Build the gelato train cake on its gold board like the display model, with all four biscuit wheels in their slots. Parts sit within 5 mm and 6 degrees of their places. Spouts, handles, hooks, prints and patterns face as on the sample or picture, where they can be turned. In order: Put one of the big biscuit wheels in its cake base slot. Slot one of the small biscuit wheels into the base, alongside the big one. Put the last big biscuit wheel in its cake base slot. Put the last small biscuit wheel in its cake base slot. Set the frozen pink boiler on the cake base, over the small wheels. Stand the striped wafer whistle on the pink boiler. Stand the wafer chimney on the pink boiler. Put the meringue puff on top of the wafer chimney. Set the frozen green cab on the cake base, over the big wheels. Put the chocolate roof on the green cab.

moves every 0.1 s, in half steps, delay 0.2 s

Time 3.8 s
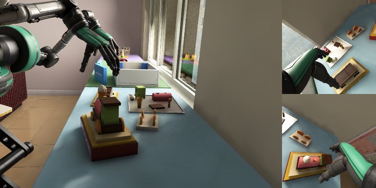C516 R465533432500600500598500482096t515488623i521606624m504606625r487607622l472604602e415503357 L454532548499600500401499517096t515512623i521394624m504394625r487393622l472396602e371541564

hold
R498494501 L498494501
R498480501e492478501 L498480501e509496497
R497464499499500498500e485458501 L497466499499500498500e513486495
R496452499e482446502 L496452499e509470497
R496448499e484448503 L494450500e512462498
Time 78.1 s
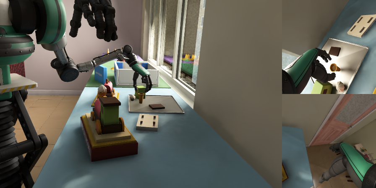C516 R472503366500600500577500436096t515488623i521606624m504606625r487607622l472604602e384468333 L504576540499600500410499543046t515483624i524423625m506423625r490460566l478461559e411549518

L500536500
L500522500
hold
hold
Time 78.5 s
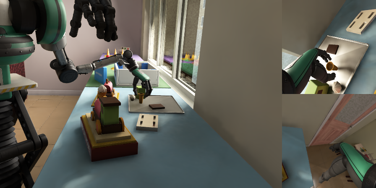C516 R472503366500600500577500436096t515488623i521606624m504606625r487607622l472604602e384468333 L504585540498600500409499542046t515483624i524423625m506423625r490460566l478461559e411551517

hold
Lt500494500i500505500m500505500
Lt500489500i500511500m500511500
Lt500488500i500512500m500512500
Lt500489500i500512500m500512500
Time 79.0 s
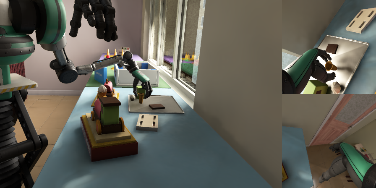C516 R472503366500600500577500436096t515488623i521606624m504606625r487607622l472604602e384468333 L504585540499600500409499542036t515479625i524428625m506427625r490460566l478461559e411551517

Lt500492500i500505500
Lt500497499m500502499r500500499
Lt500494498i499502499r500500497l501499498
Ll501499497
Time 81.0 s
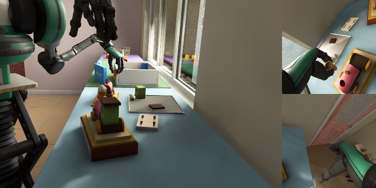C516 R472502366500600500577500436096t515488623i521606624m504606625r487607622l472604602e384468333 L461557565499600500409499542018t515470624i524437626m506437625r490458558l478459552e390541523

L470516517
hold
hold
hold
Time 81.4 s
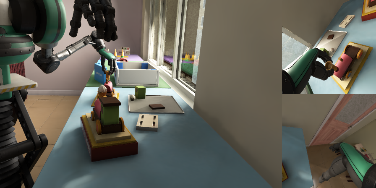C516 R472503366500600500577500436096t515488623i521606624m504606625r487607622l472604602e384468333 L454560569499600500409499542018t515470624i524437626m506437625r490458558l478459552e386540522

L500500500
hold
L501508502497500497500
L501516504495500493500
L501522504496500495500
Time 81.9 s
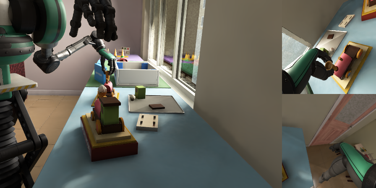C516 R472503366500600500577500436096t515488623i521606624m504606625r487607622l472604602e384468333 L454561569501600498409501542018t515470624i524437626m506437625r490458558l478459552e387541522

L500524500
L499526498
L500526500
L500518500
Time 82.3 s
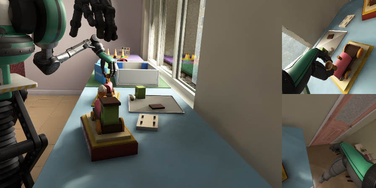C516 R472503366500600500577500436096t515488623i521606624m504606625r487607622l472604602e384468333 L454566569502600497409503542018t515470624i524437626m506437625r490458558l478459552e387542520

hold
hold
hold
L500498500t500497499i500502499m500502499
Lt501500500i500501500m500501500
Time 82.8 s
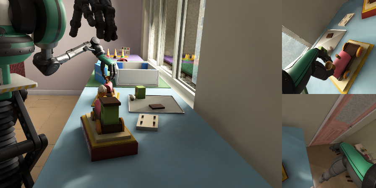C516 R472503366500600500577500436096t515488623i521606624m504606625r487607622l472604602e384468333 L454568569502600497409503542020t516471624i524437626m506437626r490458558l478459552e387543519

Lt500501500i500499500m500499500
L500498500t500501500i500498500m500498500
Lt500502500i500497500m500497500
Lt500503500i500497500m500497500
Lt500508500i500491500m500491500r500501502l500501502
L500496500t500511500i500489500m500489500r500501504l500501504
L500484500t500508500l500501503
L502470499500502500500
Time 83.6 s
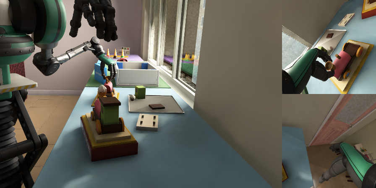C516 R472503366500600500577500436096t515488623i521606624m504606625r487607622l472604602e384468333 L454568569502600497409503542032t516477624i524430626m506430626r490459559l478460553e387543520

L516466492502508499500r500500502l501500502
L533468484503518501500r500500502
L555478474501526502500r500500502e520474533
L571488467501532502500r500500502l500500502e530472536
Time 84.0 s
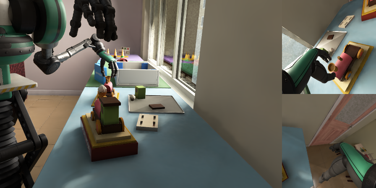C516 R472502366500600500577500436096t515488623i521606624m504606625r487607622l472604602e384468333 L458561568501600498412502548045t515483624i524423626m506423626r490459563l479461557e389540523

L578494462500534500500r500500502e545480531
L578498462500534500500r500500502l500500502
L578508462500534500500
L574520463502536499500r500501501
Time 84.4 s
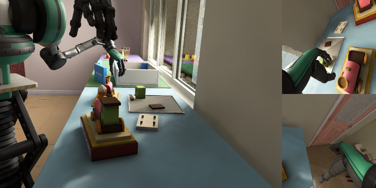C516 R472502366500600500577500436096t515488623i521606624m504606625r487607622l472604602e384468333 L472559561500600498425501566045t515483624i524423626m506423626r490459565l478461559e398535530

L567538468502536499500
L557554474502534499500
L538564482502532499500
L523566488502530499500
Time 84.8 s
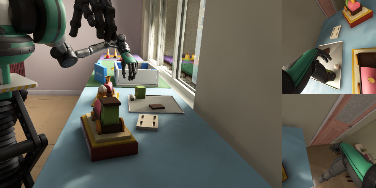C516 R472503366500600500577500436096t515488623i521606624m504606625r487607622l472604602e384468333 L488568553499600499448500585045t515483624i524423626m506423626r490460566l478461560e411534532

L511556494502524499500
L504540499502516499500
L500522500500508500500
hold
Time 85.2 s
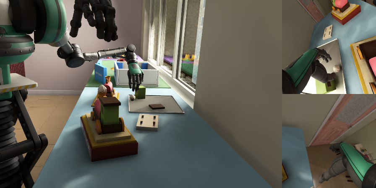C516 R472503366500600500577500436096t515488623i521606624m504606625r487607622l472604602e384468333 L492579551499600500463499593045t515483624i524423626m506423626r490460566l478461560e417534532

hold
hold
L499508498
L501520497
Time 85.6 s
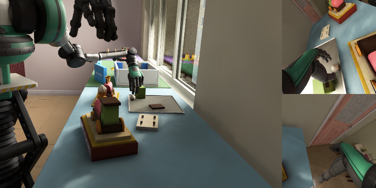C516 R472503366500600500577500436096t515488623i521606624m504606625r487607622l472604602e384468333 L492581551499600500465499594045t515483624i524423626m506423626r490460566l478461560e418534532

L502526499
L500528500500502500500
L500528500
L500524500
